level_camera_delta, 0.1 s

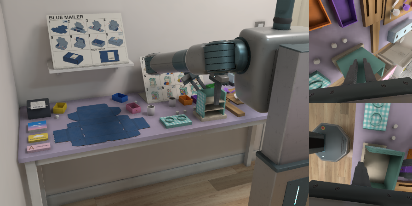R 347 654 1538, 0 100 -1, -31 1 95, 0. L 307 656 1648, 59 74 -33, 81 -53 26, 20. Base. Camera 762, 1 39 92, 100 -1 0

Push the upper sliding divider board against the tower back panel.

R501500498501500500500 L500499501499500500500 B500500500
